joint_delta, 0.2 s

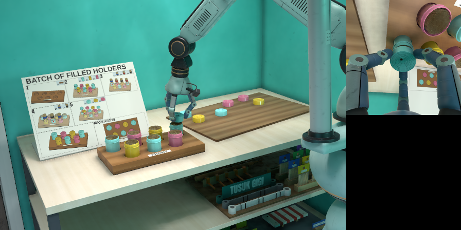R joints -35 41 91 -7 35 -33, 472 340 109, 13 7 -99, 28 95 11, 44, tips 0 -31 146, 26 15 146, -25 15 146. Torso joints 302. Base. Camera -816 958 602, 86 -40 -33, -44 -90 -5

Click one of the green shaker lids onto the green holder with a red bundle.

R500505501499494502485t500517493i479488490m521488490 B500500500
